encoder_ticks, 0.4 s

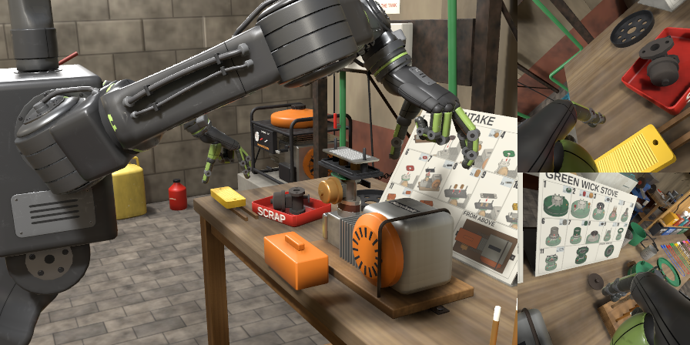R joints 117 35 -107 88 -104 98 -79, 562 -243 262, 0 0 -100, 60 -80 0, 96, tips 15 -9 124, 23 102 125, 6 103 125, -10 41 66, -21 39 60. L joints 71 88 -81 106 69 -46 29, 459 453 77, 0 0 -100, -100 -3 0, 96, tips 15 12 123, 23 -102 126, 7 -106 126, -10 -40 66, -21 -39 59. Torso joints 423. Base. Camera 6 -954 474, 35 90 -26, 93 -37 -4
3384,2443,827,3054,865,3161,1152,96,15,-9,124,23,102,125,6,103,125,-10,41,66,-21,39,60,2852,3046,1126,3255,2833,1520,2374,96,15,12,123,23,-102,126,7,-106,126,-10,-40,66,-21,-39,59,423,0,0,2048

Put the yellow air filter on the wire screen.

3384,2443,827,3054,865,3161,1151,96,15,-9,124,23,103,125,6,103,125,-10,41,65,-21,39,59,2824,3037,1110,3243,2811,1562,2385,75,15,-4,124,23,-91,125,7,-92,126,-10,-40,65,-21,-39,59,423,0,0,2048
